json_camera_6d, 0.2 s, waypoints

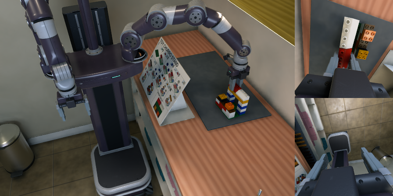R -299 69 1083, 6 75 66, -96 22 -17, 94. L 447 -58 1307, 7 75 66, -94 27 -21, 31. Base. Camera 975, -6 -75 -66
{"right": {"position": [-0.299, 0.069, 1.083], "rotation": [0.273, 0.627, -0.730, -0.960, 0.224, -0.167], "gripper": 0.094}, "left": {"position": [0.447, -0.058, 1.307], "rotation": [0.337, 0.607, -0.720, -0.939, 0.271, -0.211], "gripper": 0.031}, "base": [0.000, 0.000, 0.000]}

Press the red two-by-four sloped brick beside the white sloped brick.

{"right": {"position": [-0.299, 0.069, 1.084], "rotation": [0.273, 0.627, -0.730, -0.960, 0.223, -0.168], "gripper": 0.094}, "left": {"position": [0.446, -0.046, 1.318], "rotation": [0.336, 0.609, -0.718, -0.940, 0.268, -0.213], "gripper": 0.000}, "base": [0.000, 0.000, 0.000]}
